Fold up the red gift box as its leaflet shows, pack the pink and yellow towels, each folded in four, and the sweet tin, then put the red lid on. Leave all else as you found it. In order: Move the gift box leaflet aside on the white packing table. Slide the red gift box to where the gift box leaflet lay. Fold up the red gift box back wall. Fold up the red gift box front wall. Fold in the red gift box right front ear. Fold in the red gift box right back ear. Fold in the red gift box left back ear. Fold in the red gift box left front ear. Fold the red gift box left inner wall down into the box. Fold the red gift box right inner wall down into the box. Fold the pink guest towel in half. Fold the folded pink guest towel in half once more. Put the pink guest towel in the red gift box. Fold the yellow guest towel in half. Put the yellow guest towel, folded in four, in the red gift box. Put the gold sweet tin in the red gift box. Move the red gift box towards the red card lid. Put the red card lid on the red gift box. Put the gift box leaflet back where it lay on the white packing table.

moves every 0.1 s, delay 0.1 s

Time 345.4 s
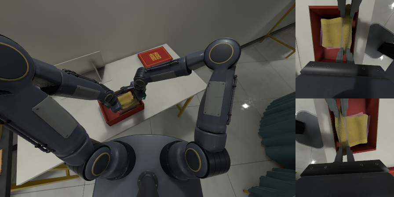C560 R479662341477597502453487587011e557564325 L457662328511597520547513413008e432535286 E500560

R506507490496500498500 L506507489496500497500
R503503494498500498500 L504503493
L502501497499500499500
hold
L500499499
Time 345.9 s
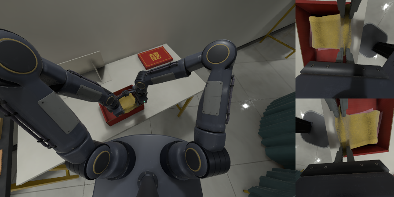C560 R482666337481598496453494588011e557566326 L459666324515598514547506412008e432537291 E500560

hold
hold
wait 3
R503493494499500500500 L503493494499500500500
R506486489498500499500 L506486489498500499500
R507482487497500498500 L508483486496500499500
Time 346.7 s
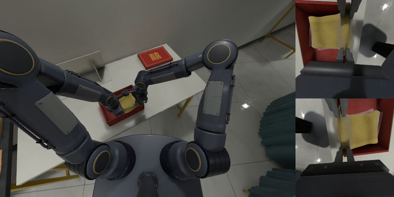C560 R482664335481598495453495588011e558565326 L460665322515598513547505412008e431537289 E500560

R506484488496500498500 L506485488496500498500
R506487490495500498500 L506487490496500498500
R506490491496500498500 L505489491496500498500
R504493494497500498500 L504493494497500498500
hold
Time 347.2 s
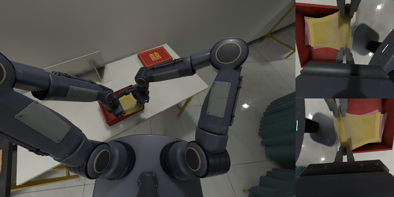C560 R485658330484598489453503588011e561562323 L463658317518598507547498412008e426535281 E500560

hold
hold
hold
hold
hold
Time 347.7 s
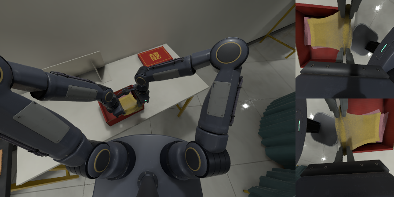C560 R485658330485598488453504588011e561562323 L463658317519598506547497412008e425535280 E500560

hold
hold
hold
R497508506502500501500e498508506 L497508505501500501500
R493517512504500502500 L493517511503500502500
R492522515 L491522515
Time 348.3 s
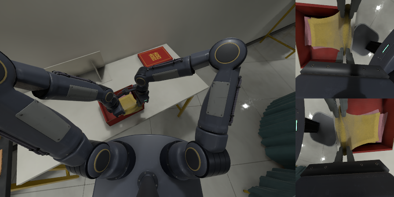C560 R484660332484598489453502588011e561562324 L462660319518598507547498412008e426535282 E500560

R492520513 L492520513
R493516511 L493516511
R494512511500500500500 L494512510
R492507514498500499500 L492507514498500499500
R490504518495500498500 L490503518495500498500
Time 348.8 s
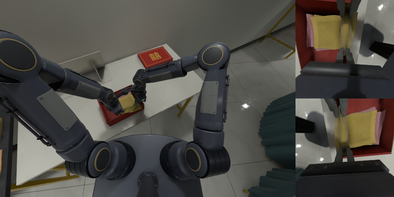C560 R480668339484598490453501588011e556570329 L458669325517598509547499412008e427540294 E500560

R488505521493500496500 L487505521493500496500
R488508520492500495500 L488508520492500495500
R489511518492500495500 L489512518491500495500
R491515516492500496500 L491514516491500496500
R493518514492500496500 L492518513492500496500
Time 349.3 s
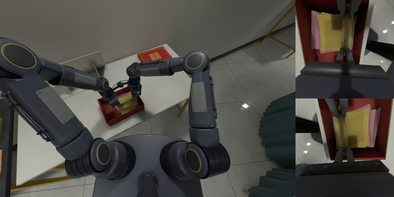C560 R475673349491597477453516587011e547581334 L453673336525597495547484413008e416549301 E500560

R494520511492500496500 L494520511492500496500
R496513506 L497513506
L499504501498500499500
R502499499
hold
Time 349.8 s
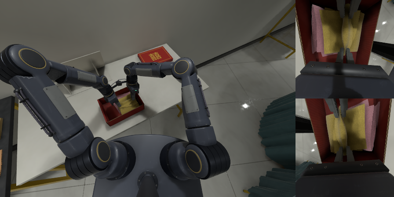C560 R472679353495595469454526585011e539592337 L450680339529595486546474415008e412559309 E500560

hold
L500500500
hold
R501499499500500500533 L500499499500500500536
L501499499
hold
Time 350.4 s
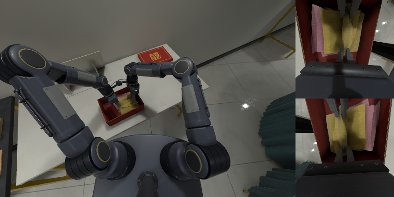C560 R472679353495595469454525585013e539592337 L450680340529595487546474415008e411559309 E500560

hold
hold
hold
hold
hold
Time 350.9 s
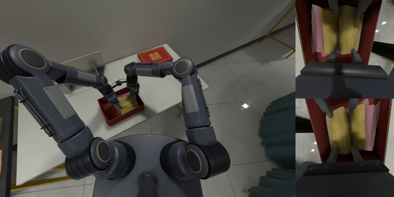C560 R472679353495595469454525585044e539592337 L450680340529595486546474415044e411559309 E500560

R500497500 L500497500
R499493501 L499493501
R498487503501500500500 L498487503502500501500
R497483505504500502500 L497483505504500503500
R497477506507500504500 L497477506507500504500
R498473505510500506500 L498472505510500505500
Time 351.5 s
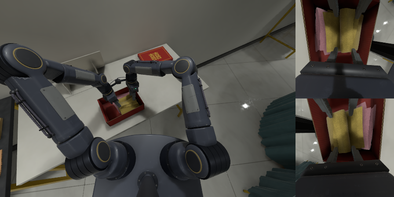C560 R471675354494595471454523585044e539590336 L449675341528595489546477414044e412556306 E500560

R499475503510500505500 L499475503510500505500
R500485500 L501486500
Re504500500
R500500500 L500500500
hold
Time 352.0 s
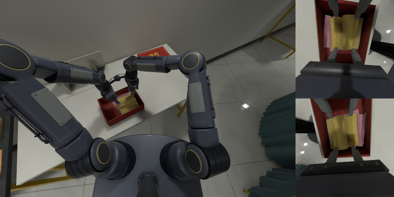C560 R470666356489598482453511587044e543581335 L448667343522598500547489412044e415548299 E500560

hold
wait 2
L501499499
R502499499
hold
hold
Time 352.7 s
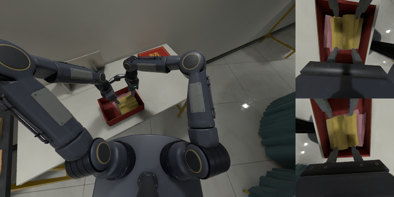C560 R471667356489598482453511587044e543582335 L448667343522598500547489412044e415548299 E500560

hold
R508504485504500502460 L509503485504500502460
R517508471507500504460 L518508471507500504460
R522512464509500505460 L522512464509500505460
R520516467509500505500 L520516468509500505460
